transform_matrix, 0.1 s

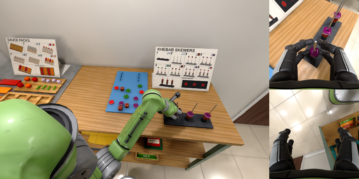R 369 -438 759, 0 0 -100, 0 100 0, 126, tips 18 -74 147, 18 74 147, -18 74 147, -18 -74 147. L 536 12 953, 57 -41 -71, -58 -81 0, 5, tips 18 11 145, 18 -10 144, -18 -20 146, -18 21 146. Base. Head 29 46. Camera 103 37 1499, 61 33 -72, 48 -88 0
right matrix: -1.000 0.000 -0.002 0.369 0.000 1.000 0.002 -0.438 0.002 0.002 -1.000 0.759; gripper: 0.126; thumb: 0.018 -0.074 0.147; index: 0.018 0.074 0.147; middle: -0.018 0.074 0.147; ring: -0.018 -0.074 0.147
left matrix: 0.577 -0.581 0.574 0.536 -0.413 -0.814 -0.408 0.012 0.704 -0.002 -0.710 0.953; gripper: 0.005; thumb: 0.018 0.011 0.145; index: 0.018 -0.010 0.144; middle: -0.018 -0.020 0.146; ring: -0.018 0.021 0.146
base: 0.000 0.000 0.000
head: 0.498 0.801

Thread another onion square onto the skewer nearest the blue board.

left matrix: 0.577 -0.581 0.574 0.536 -0.413 -0.814 -0.408 0.012 0.704 -0.001 -0.710 0.952; gripper: 0.006; thumb: 0.018 0.012 0.145; index: 0.018 -0.011 0.145; middle: -0.018 -0.011 0.143; ring: -0.018 0.011 0.144
head: 0.496 0.800
